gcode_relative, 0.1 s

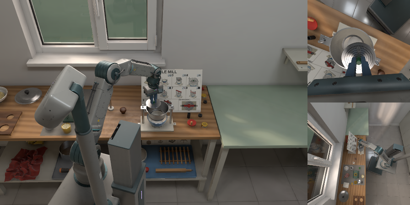R -101 -545 207, -1 1 -100, 69 72 0, 13. Base. Camera -438 613 1272, 21 -72 -67, -96 -29 1

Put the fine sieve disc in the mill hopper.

G91 G1 X-5.9 Y-1.5 Z-9.4 A0.0 B-0.1 C-0.1 S0.0
